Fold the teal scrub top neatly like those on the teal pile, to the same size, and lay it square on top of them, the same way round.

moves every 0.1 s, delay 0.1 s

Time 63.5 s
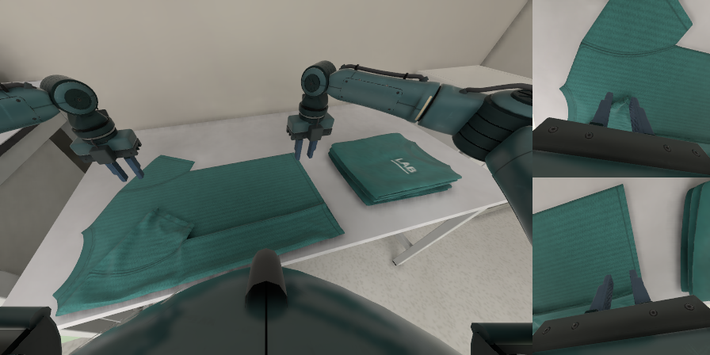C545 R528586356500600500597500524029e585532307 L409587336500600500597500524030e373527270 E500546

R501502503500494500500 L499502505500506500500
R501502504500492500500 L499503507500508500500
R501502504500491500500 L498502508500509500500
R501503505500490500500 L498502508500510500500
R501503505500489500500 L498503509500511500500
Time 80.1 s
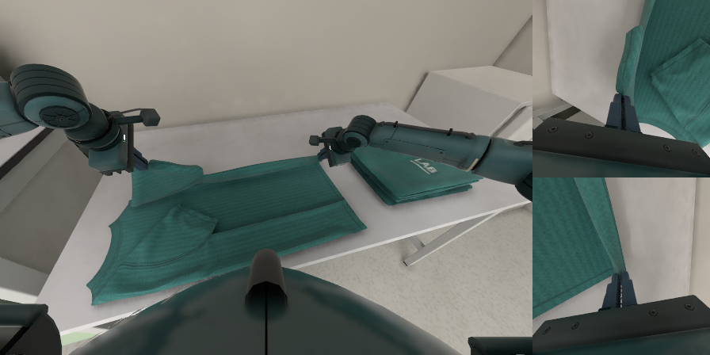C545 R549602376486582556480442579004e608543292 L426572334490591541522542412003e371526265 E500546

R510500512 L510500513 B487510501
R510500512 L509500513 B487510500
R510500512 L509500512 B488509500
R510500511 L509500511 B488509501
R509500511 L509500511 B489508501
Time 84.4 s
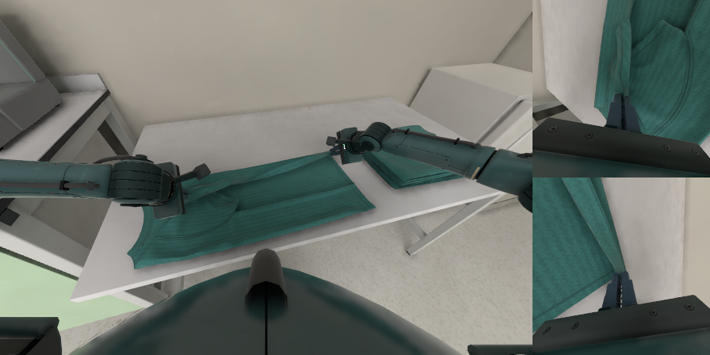C545 R563606387484574565483433572004e611548289 L444595326487582555520557420003e380532281 E500546

R501502498502500501500 L502515494502500501500
R500502499502500501500 L502514494502500500500
R500502499 L501513495502500500500
R500502499501500500500 L501511496502500500500
R501502499502500500500 L501510497502500500500
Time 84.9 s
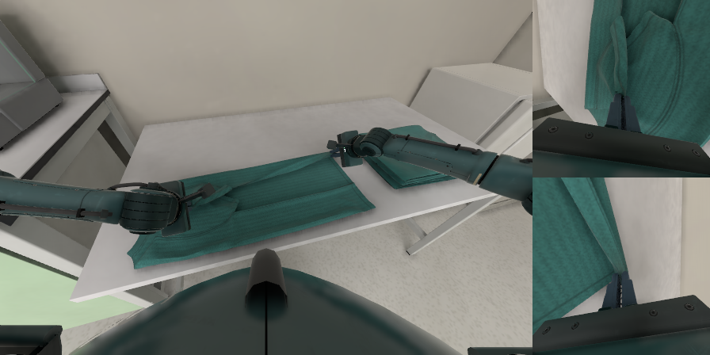C545 R563607386484572568483430570004e612549287 L445604323486580559519561423003e381538284 E500546

L501506498
hold
hold
hold
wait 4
R500500500500500500511 L500500500500500500511
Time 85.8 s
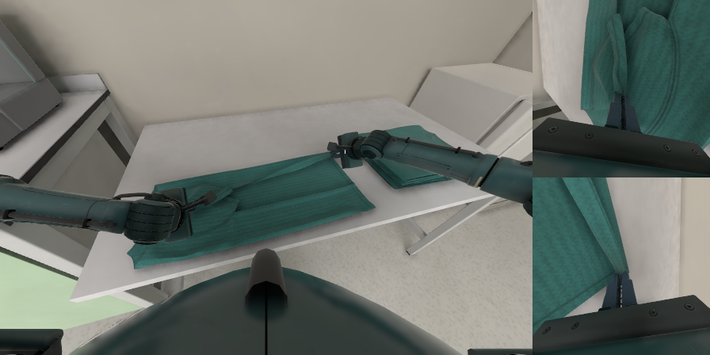C545 R564608386484571569483429569004e613549287 L446606322486579560519562423003e382539284 E500546

hold
hold
hold
R500500500500500500530 L500500500500500500530
R500500499499500500500 L500500500499500500500
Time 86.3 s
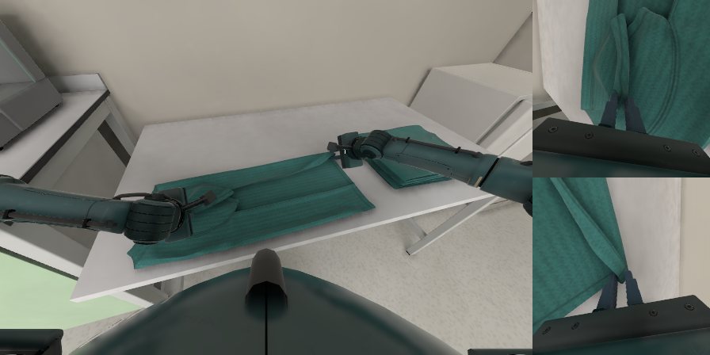C545 R564608386484571569483429569023e613549287 L446606322486579560519562423023e382539284 E500546

L500500500498500500500
R500499499499500500500 L500499500497500500500
R501499498498500500500 L500499499497500499500
R501499498498500499500 L500499499497500499500
R500499498 L500500498497500499500
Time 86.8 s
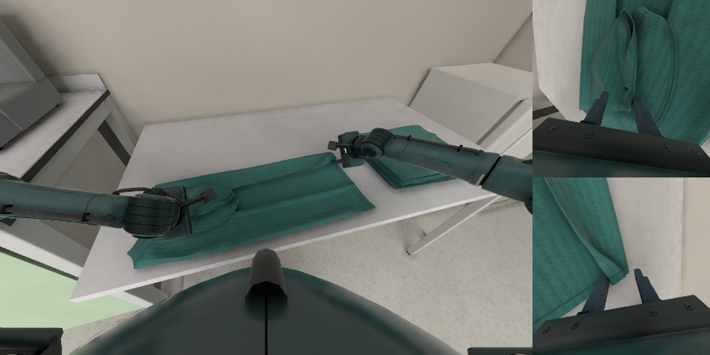C545 R564607385484572567483431570045e613549287 L446606322487582556519558421044e381538284 E500546

R500499498499500500500 L500500499497500499500
R501499498498500500500 L500499499497500500500
R501499498 L501499499497500500500
hold
L500500500
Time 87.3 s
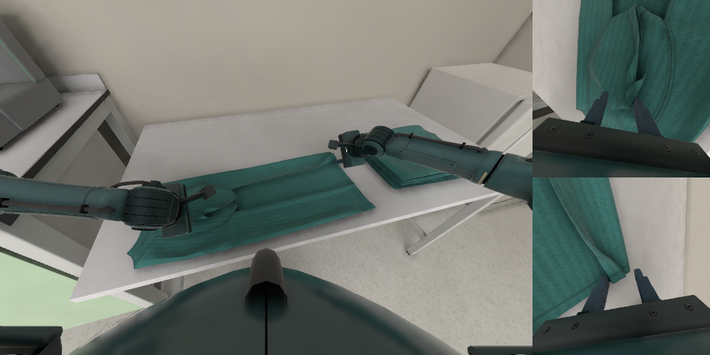C545 R564607384484574565483433572045e613548287 L446605321487585552520553418044e381537283 E500546

hold
hold
R500500500499500500500
hold
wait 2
R500499496 L501500497497500499500
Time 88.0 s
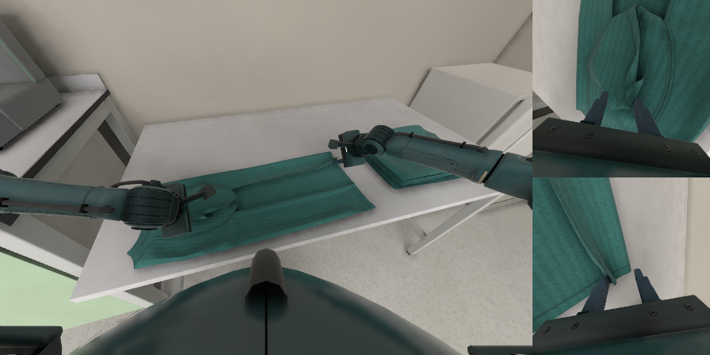C545 R564607384484575565483433572045e613548287 L446605321487585552520553418044e381537283 E500546

R501498493499500499500 L502499493495500499500
R503497491498500499500 L502498490494500498500
R503497489497500499500 L503498488493500498500
R503498488497500499500 L503498487492500498500
R503498487497500500500 L503498486491501498500e500493498
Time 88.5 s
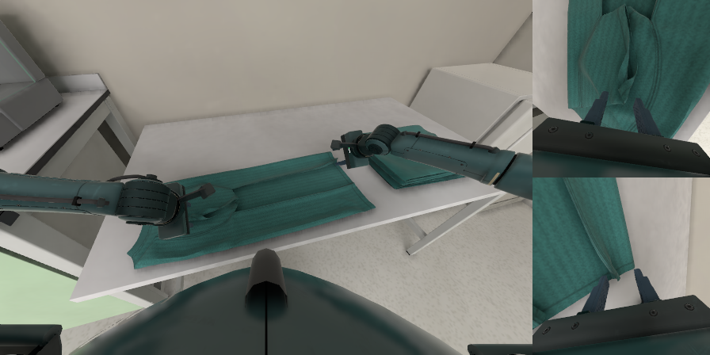C545 R565605379485577562482436574045e615546285 L447605316490590542522544413044e380536282 E500546

R503497487496500500500 L503498486490501498500
R503497488496500499500 L504498486491500498500
R502497489497500499500 L503498487491500498500
R503497489498500499500 L503497488492500498500
R502497491498500500500 L503497490493500498500
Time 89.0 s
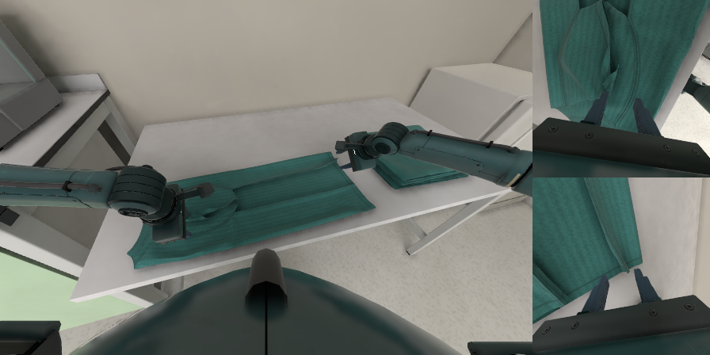C545 R567604372486581558481441578045e618545282 L449603309494596526523527406044e380534281 E500546

R502497493498500500491 L502497492495500499491
R502496495497503500500 L502496495497497499500
R502495496497506501500 L502495496498494499500
R501495497497508502500 L502494498499492499500
R501494497497509502500 L503494499500491499500
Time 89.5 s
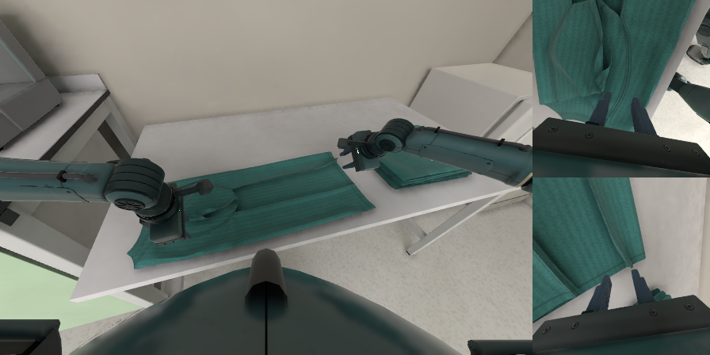C545 R568601369490583554488445583036e619543280 L450601305495598519531520407035e380532282 E500546

R500493498497509502500 L504493499499490499500
R501493498496510503500 L504492499499489498500
R501493498495511503500 L505492500499488498500
R500492499495512503500 L506492500499488499500
R500492499495513503500 L508492500499487498500
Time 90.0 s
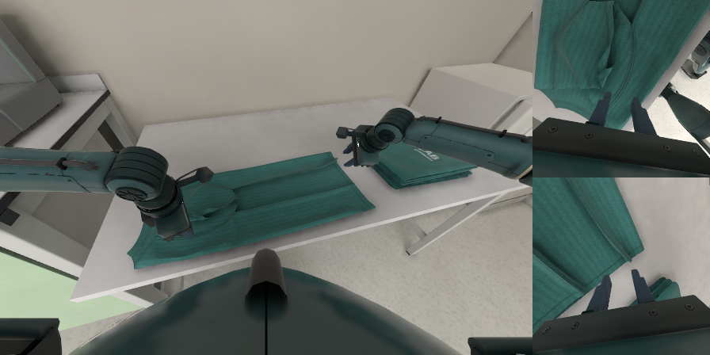C545 R568598368495587550506451587036e618542282 L452597305493598516548517414035e382531284 E500546

R500492499495514503500e495493507 L509492500499486498500e509493509
R500492499495514503500 L510492500499485498500
R500492500495514503500 L511491501499485498500
R499492500494515504500 L513492502499485498500
R499492501494515504500 L515492502499485498500
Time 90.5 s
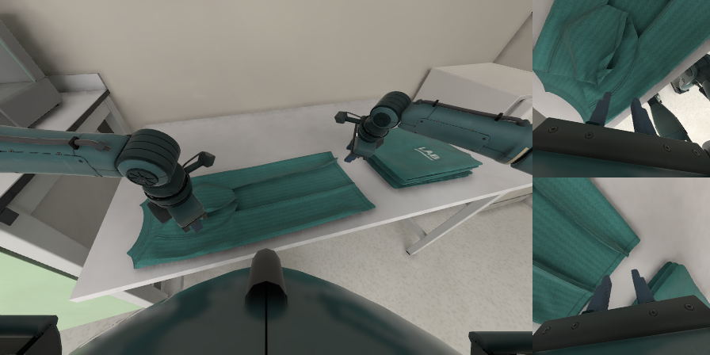C545 R568593368502591541532460586036e615539286 L458592305493599513571514431035e387528289 E500546

R499493501494515504500 L516493503498485498500
R498493501494515504500 L517493503498484498500
R498493502494516503500 L518493503499484498500
R497494503494516503500 L520493504499484497500
R497494504494515504500 L521495505499484497500
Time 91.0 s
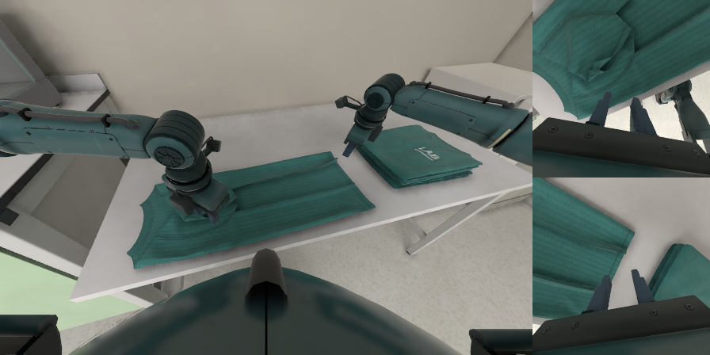C545 R567589368506595529559473576036e610537291 L468588307493599508589510455035e395526296 E500546

R497495504494515504500 L521496505499484498500e520494512
R497495504494515504500e487495510 L522496505499485498500
R497495504495515503500e487495510 L523496505499485498500
R496496504495514503500e487496509 L523496505498486498500
R496497505495513503500 L523497506498486497500
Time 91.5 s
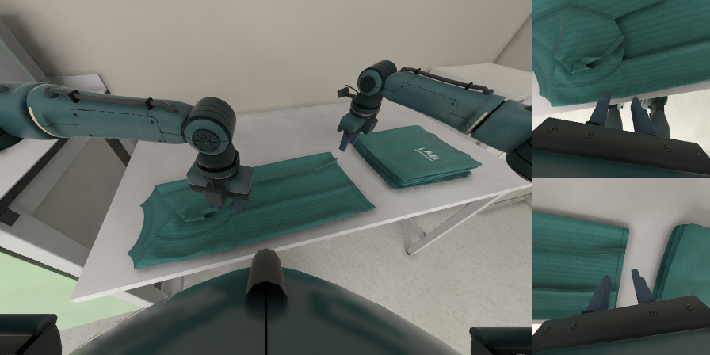C545 R566586371506598517580485558036e603536297 L480586310495600504598506483035e406524303 E500546

R496497506495513503500 L523498506499487498500
R496497505495512503500 L523498506499488498500
R497498505495511503500 L522498506499488498500
R496498505496511503500 L521499506499489498500
R496499505497510502500 L520499506500490498500
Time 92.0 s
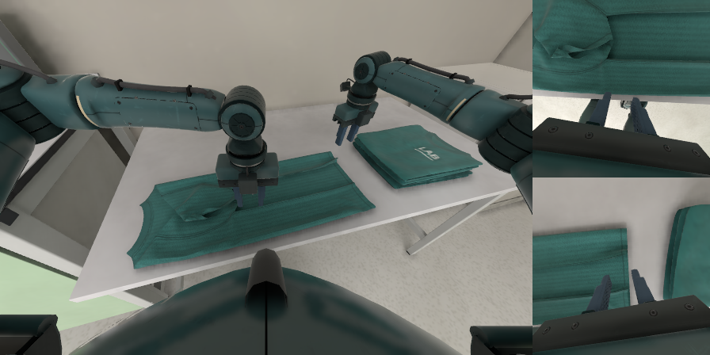C545 R564584374503600506592495539036e595534302 L492584313498600501600502508035e417523307 E500546

R496499505497509502500 L519499505500491499500
R497499505497508502500 L518500505499492499500
R498499504497507501500 L516500505499493499500
R498499503498504501500 L509500503500496499500
R499499501 L503500500
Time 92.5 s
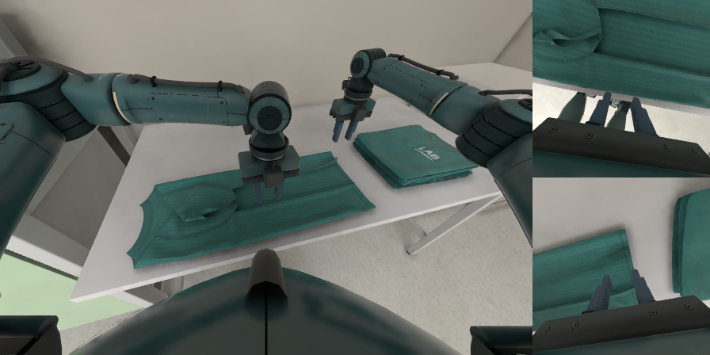C545 R562584376500600500597500524036e588534306 L502584316500600500597500523035e426524310 E500546

hold
hold
hold
B501497502
B502491506
B503485511
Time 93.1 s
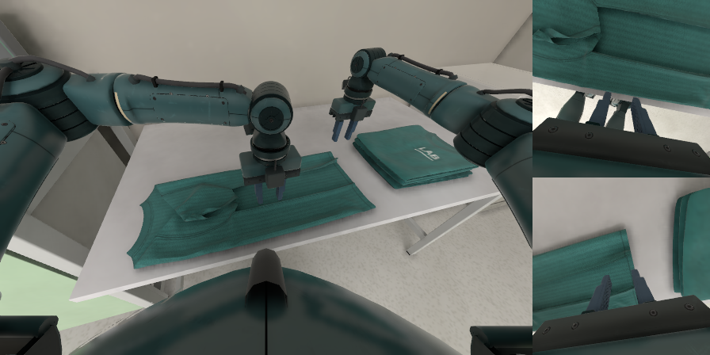C545 R562584376500600500597500524036e587534306 L502584316500600500597500523035e427524310 E500546

B504479515
B505475518
B506471520
B506468523
B507466524
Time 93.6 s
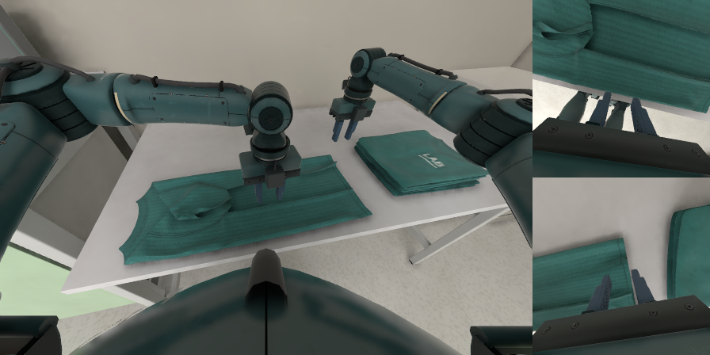C545 R562584376500600500597500524036e587534306 L502584316500600500597500523035e427524310 E500546

B507465525
B507466524
B507468523
B506471521
B505474519
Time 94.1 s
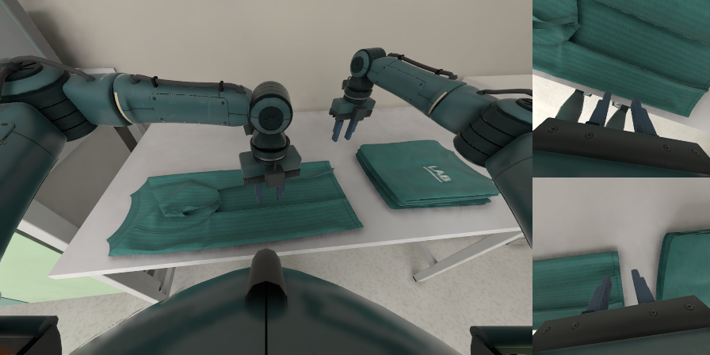C545 R562584376500600500597500524036e587534306 L502584316500600500597500523035e426524310 E500546

B504479516
B504484512
B502490507
B501496503
hold
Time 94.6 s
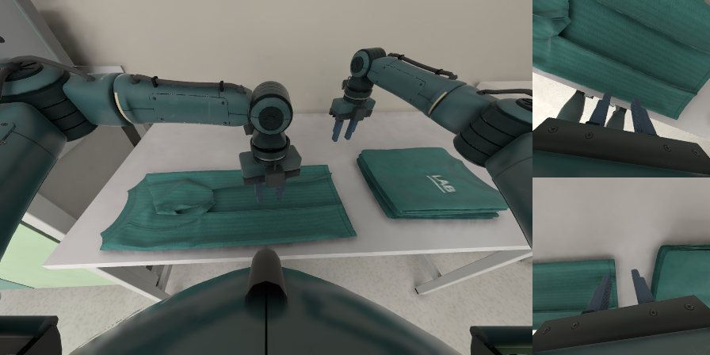C545 R562584376500600500597500524036e587534306 L502584315500600500597500523035e426524310 E500546

hold
hold
hold
R499502499 L507500500
R498503499500501500500 L514500500500501500500
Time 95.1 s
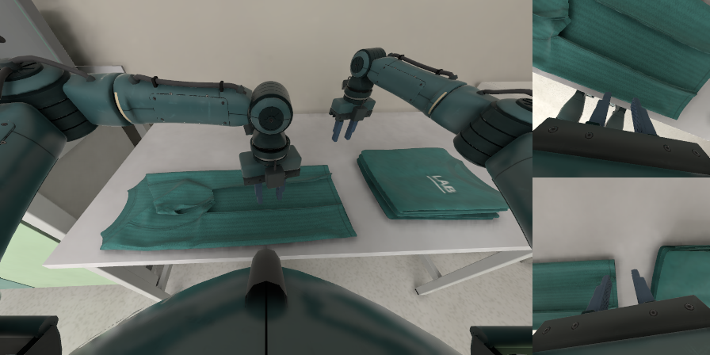C545 R562584376500600500597500524036e587534306 L502584316500600500597500523035e427524310 E500546

R498504498 L518500499
R497505498500502500500 L519501499500502500500
R497506497 L521501499
R497506497500502500500 L522501500500502500500
R497506497500502500500 L523502499
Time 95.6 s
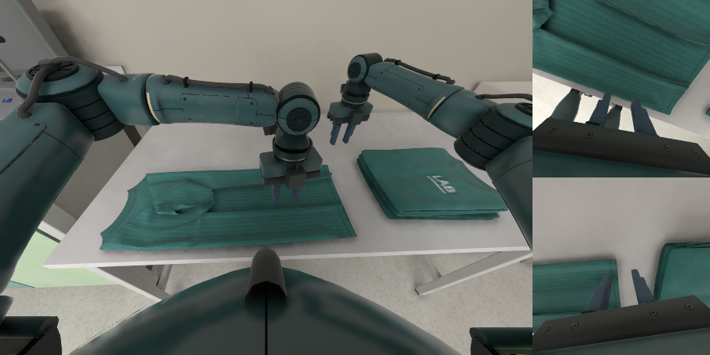C545 R560586375500600500598500521036e588536306 L513584315500600500598500521035e436524312 E500546

R497507497500502500500 L524503499500502499500
R496507497500502500500 L524503500500502499500
R496507497500502500500 L524504500500502500500
R496507496500502500500 L525505499500502500500
R496508496500502500500 L524506499500502500500
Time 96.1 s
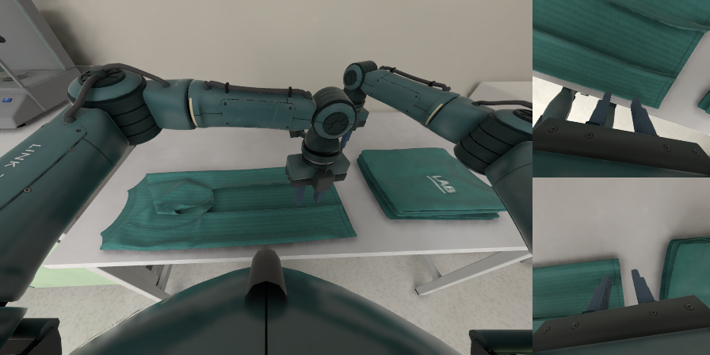C545 R558591373500600500599500517036e590538305 L528586315500600500599500516035e452527312 E500546

R496509496500503500500 L523507499500503500500e523501496
R496509496500503500500 L522507499
R495508496500502500500 L521507499500502499500
R495507496500502500500 L519509499500503499500
R495508496500502500500 L518510499500503500500
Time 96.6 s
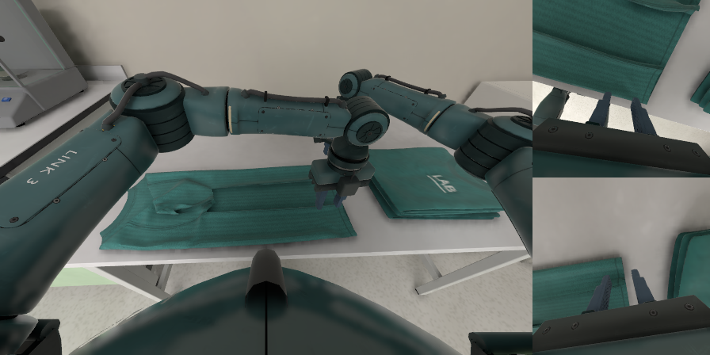C545 R556594371500600500599500512036e590540304 L538589314500600500599500512035e462528310 E500546

R496508496500503500500 L517510499500502500500
R496508496 L515511499500502500500
R496508497500502500500 L513511499500502500500
R497507497500502500500 L512511499500502500500
R497507497500502500500 L511511499501502500500
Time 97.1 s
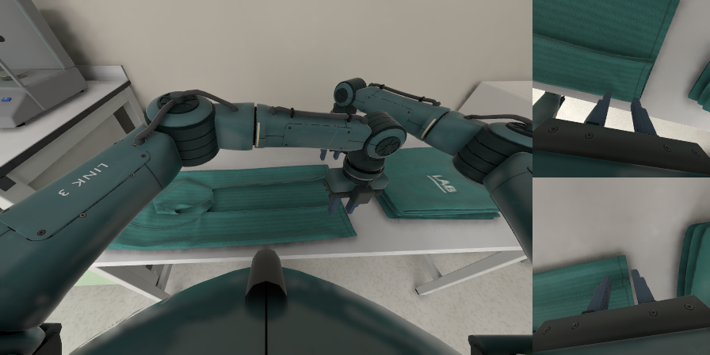C545 R553599369500600500600500508036e591542304 L547595314500600500600500508035e471532307 E500546

R497507497500502500500 L509510499501502499500
R497506497500502500500e502499498 L508510499500502499500
R497505497500502500500 L506510499
R497504498e500499500 L506509498500501500500e506512497
R497505498500501500500e499503501 L505508499500502500500e504528497
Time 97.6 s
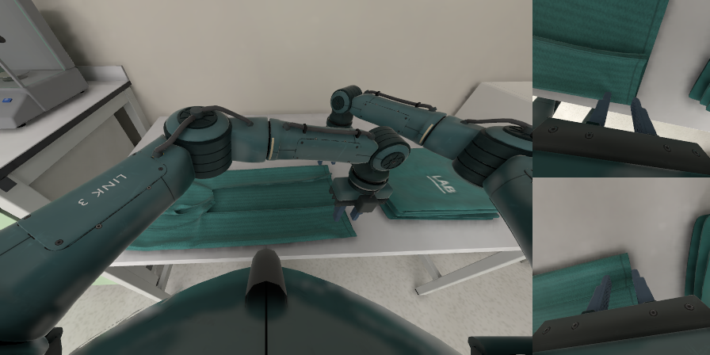C545 R552603367500600500600500504036e592543304 L551601313500600500600500505035e476536305 E500546

R497504498 L503507501500501500500e501542495
R499502499500501500500 L500505502e500529496
R500500500 Le500508499
R500500500
hold
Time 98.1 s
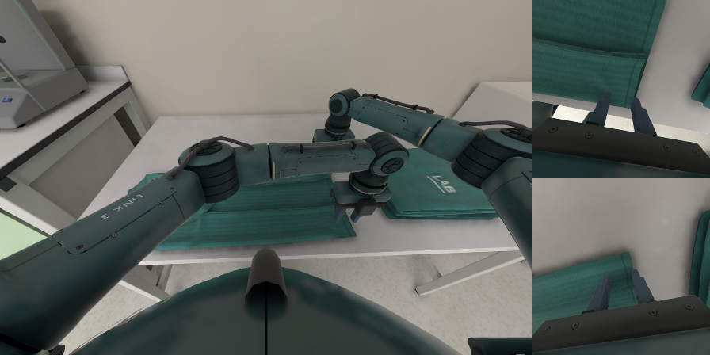C545 R551604367500600500600500503036e592544304 L553604313500600500600500503035e477549303 E500546

hold
hold
R499500500
R496500500 L497500500e497496502 B500497500
R493500500 L493500499e493496504 B500493500
R491501500 L491500500 B501490500
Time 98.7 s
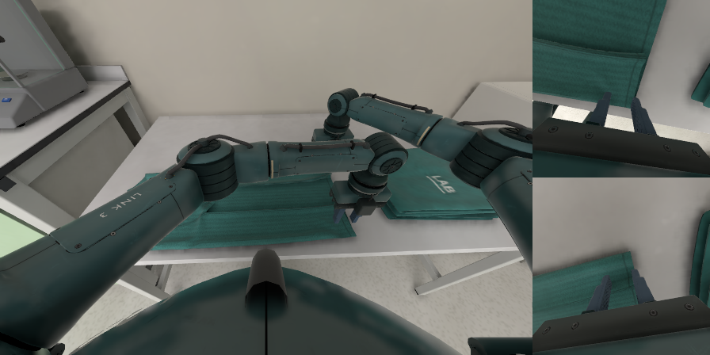C545 R550604367500600500600500503036e591544304 L552604313500600500600500503035e477549304 E500546

R489501499 L489500500 B501489500
R487500499 L487500500 B500487500
R487499499 L487499499 B500487500
R488500499 L489499499 B501487500
R489500500 L489500500 B501489500
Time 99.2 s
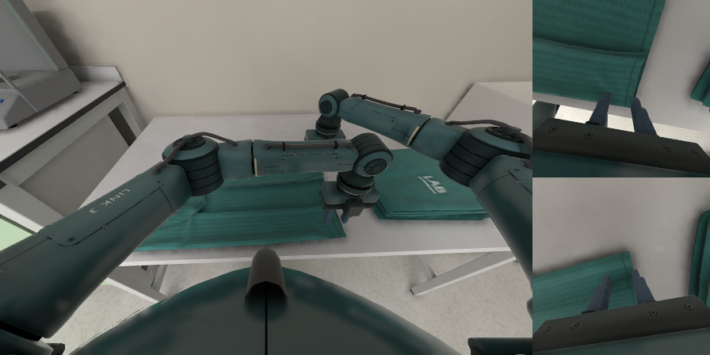C545 R544604366500600500600500503036e587545305 L545604312500600500600500503035e469549307 E500546

R492500500 L491501500 B500491500
R495500500 L494500500 B500495500
R497500500
hold
hold
